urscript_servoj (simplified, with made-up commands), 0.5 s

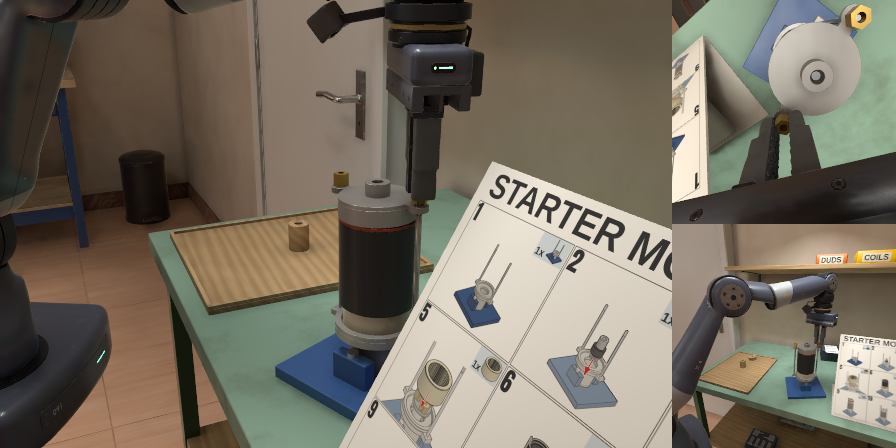R joints 11 41 37 0 102 -22, 603 -106 228, 0 0 -100, -19 98 0, 12. Torso joints 423. Camera 577 -656 394, -9 93 -35, 100 9 -1
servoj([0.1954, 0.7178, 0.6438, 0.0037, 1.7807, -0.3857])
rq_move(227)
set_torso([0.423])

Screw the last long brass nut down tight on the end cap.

servoj([0.1957, 0.7213, 0.6407, 0.0004, 1.7872, 0.7829])
rq_move(254)
